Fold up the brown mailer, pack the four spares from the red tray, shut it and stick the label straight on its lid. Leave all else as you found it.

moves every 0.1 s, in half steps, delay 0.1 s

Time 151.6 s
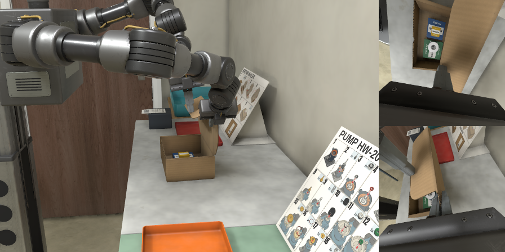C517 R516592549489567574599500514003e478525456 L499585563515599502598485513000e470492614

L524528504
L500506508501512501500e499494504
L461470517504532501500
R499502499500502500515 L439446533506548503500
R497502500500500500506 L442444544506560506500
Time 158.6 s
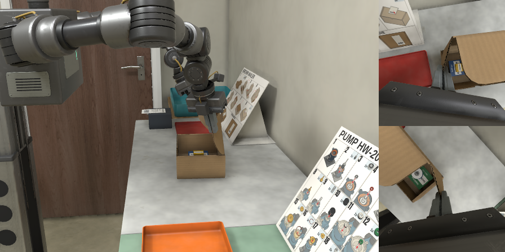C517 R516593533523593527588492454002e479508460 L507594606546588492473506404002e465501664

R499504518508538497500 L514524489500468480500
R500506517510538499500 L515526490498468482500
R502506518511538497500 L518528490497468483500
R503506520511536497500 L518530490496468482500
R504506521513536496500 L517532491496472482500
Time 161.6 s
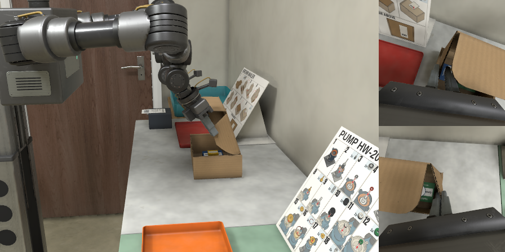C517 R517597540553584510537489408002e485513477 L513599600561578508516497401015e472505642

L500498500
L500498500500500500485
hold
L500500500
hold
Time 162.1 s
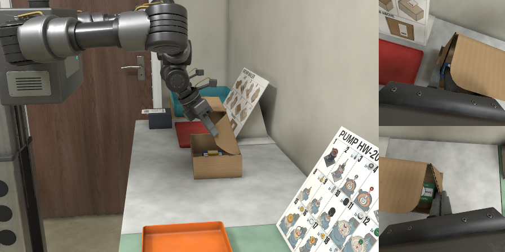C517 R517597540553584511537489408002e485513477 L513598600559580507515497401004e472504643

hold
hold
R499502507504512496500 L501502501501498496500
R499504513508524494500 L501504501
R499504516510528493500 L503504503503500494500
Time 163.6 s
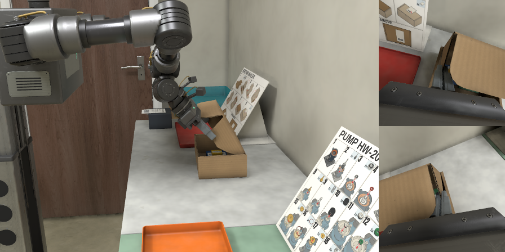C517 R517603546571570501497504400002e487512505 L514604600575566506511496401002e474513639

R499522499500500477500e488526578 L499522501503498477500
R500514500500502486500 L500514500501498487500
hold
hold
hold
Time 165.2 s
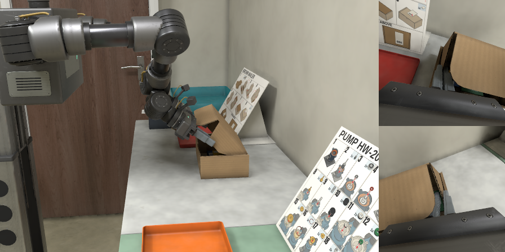C517 R517607546581558500498504400011e484517519 L513608600584554507511496401002e475523631

hold
hold
R499502499
R490508499e494500520
R482514499e489500537
R476516499e488508535
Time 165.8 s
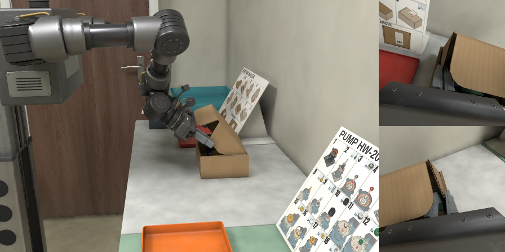C517 R515608546581558501498504400018e484517521 L513608600584554507511496401002e475523631

R477516492500500503508e496510516 L501500501
R491506455499500513500
R506490419500504525516e529450360
R508458426516516530500e521430333
R504428456533530529509e505434347
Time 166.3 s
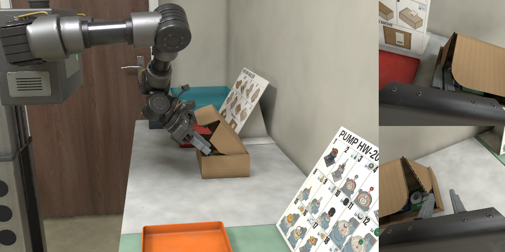C517 R513609535574567499495504400038e486514513 L513608601584554507511496401002e475523631

R501416482537540528500e491434378
R501418493537544528506e482434410
R503432511531546528500
R504446527526548528505
R506460542519552530500
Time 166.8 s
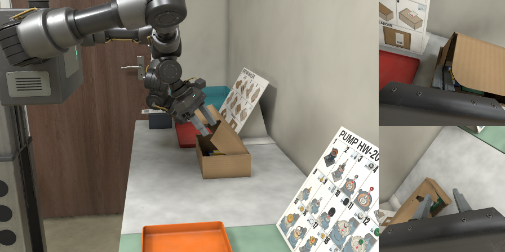C517 R513591532557582499459527413053e484497486 L513608600584554507511496401002e475523631

R505466552516552530504
R505468558516554530500e495474557
R503470557516554530503e492472559
R503472557516552530500e493484558
R503472557516552530504e491486558
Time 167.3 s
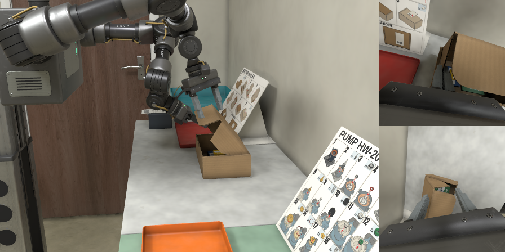C517 R515581547527596492415520452065e482489498 L513608600584554507511496401002e475523631

R505474558516552530500e492494559
R503480562514550528500
R502502561511538523500
R500526554507522513495
R499544547503510506500
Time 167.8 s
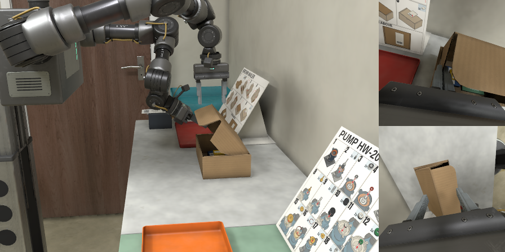C517 R516578562501600498400501493069e481491513 L513608600584554507511496401002e475523631

R496550541501504501492
R496550538
R499546535
R499530524
R500512508 L500500500
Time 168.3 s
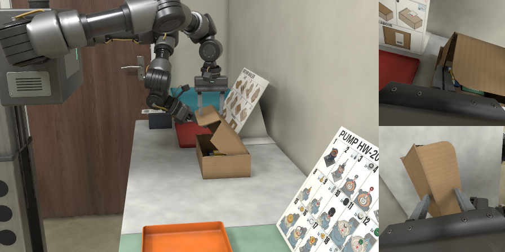C517 R515590573500600499400500496061e481502525 L513608600584554507511496401002e475523631

hold
hold
hold
hold
L500498500500500497514
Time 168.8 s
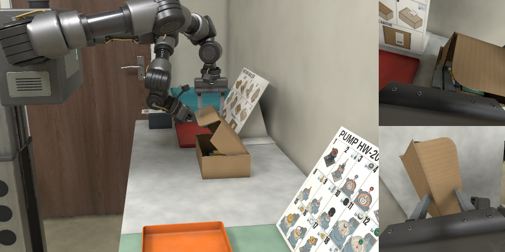C517 R516591573500600499400500496061e481503526 L513608600584554507511496401002e475523631

R499502499500498500500 L500498500500500497516
R500504500
R500504500500498500500 L499500499
R500504500 L490508499
R500504500500498497500 L483516497e501518482
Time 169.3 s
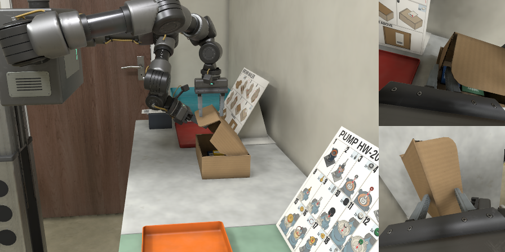C517 R516591573500600499400500494061e481503526 L513608600584553507511496401018e475524630

R500506500 L477520497e501514465
L479516504500500503508e503498469
R499504499500498500500 L486506545500500514500e498460551
R500504500 L489494585497500525500e488436654
R501510504500498492500 L472474591489504523500e461448711
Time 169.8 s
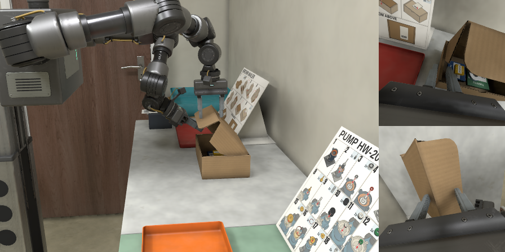C517 R516592572502600499400502493061e481503525 L509612606581558508512497401026e475523629

R503518506501500482497 L447462580480508517500e425478732
R503522503503500477500 L434456573476508513500e393492731
R503524500503500477493 L433454571475508511500e359500720
R504530499503500475500 L437460575473508510500e326518702
R501534499503500472500 L441470582470506510500e305536675
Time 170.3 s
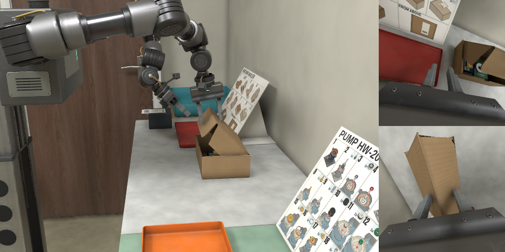C517 R517597573519598501402519493054e483504521 L494603627571570493508481402026e455516684

R499536499501500473500 L446480592469504512500e297534640
R496538499501500476500 L448488595468502513500e306522600
R493536499503500477500 L451492595466502512500e319506569
R493534499503500480507 L451496595468500513500e335506545
R494534497500500489500 L453494594469500512500
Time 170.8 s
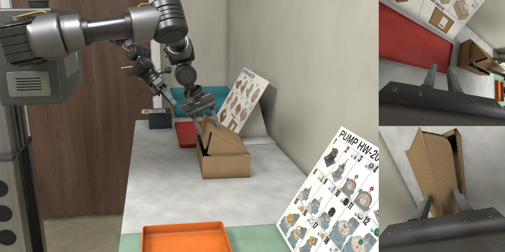C517 R515605573541591503409541494054e484509520 L480599652563572471510456411026e406522717

R496538499499500499512 L450498597469500514500
R493530499499500513500 L451498595469500514500
R489526497497500528505 L451496592469502514500
R482534496496500541500e500514503 L453498594469502514500
R477538497496498547500e500522508 L454498595469500514500e452512495
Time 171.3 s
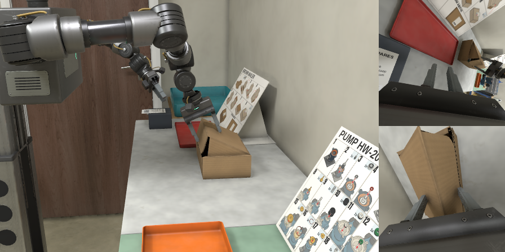C517 R514610573535594502407535494075e484513521 L467598677554568451517434427026e375524721

R476548496495498551500 L453502594468498513500
R476558496495498551500 L454506587468498510500
R477568497496498547507 L452516574466492506500
R510508501500500500514 L527502476510500499500
hold
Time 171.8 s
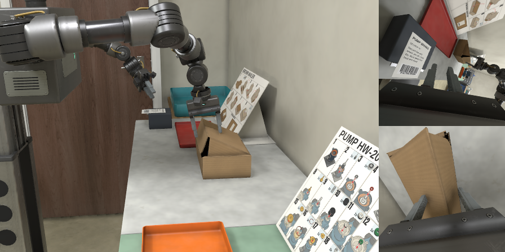C517 R513608573517599501402517494085e484513522 L452599699552557436525418448026e365525720

R514506497500500503486
hold
R492494500
hold
hold
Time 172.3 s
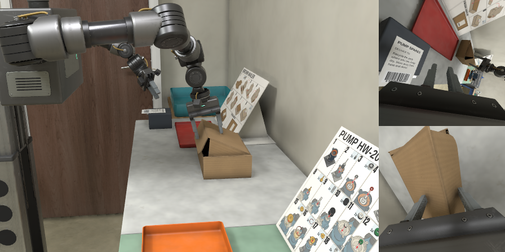C517 R514609573521598501402521493076e484513521 L459598692551563441522424439026e366525720

R503502500500500503500
L515502482499496507513
R501502499 L539502452496484524500
L562502426495474537521
L572502416495470540500
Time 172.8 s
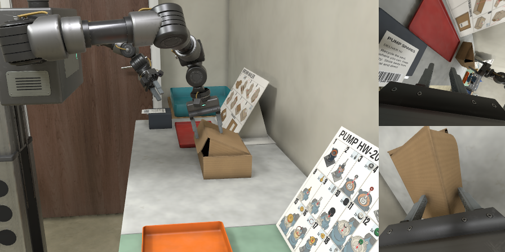C517 R514609574520598501402520494076e484513521 L465598685548567443535426442046e371524720

L573502415495470540513e613478499
L570502415495470540500e626472489
L569502416495472540512e633472479
L567504417493472541500e636474468
L570502417493470541512
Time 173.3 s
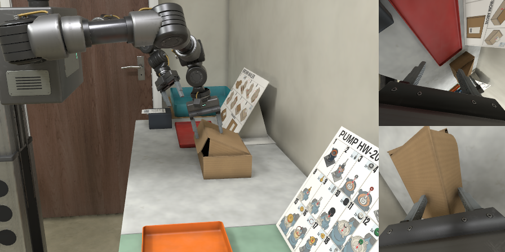C517 R514609573520598501402520493076e484513521 L483599662534580451572444460076e402519718

L572502416496470541500
L570504415496470541511
L569504413496472538500
L566508413497474534505
L564516415500476528500e601502412
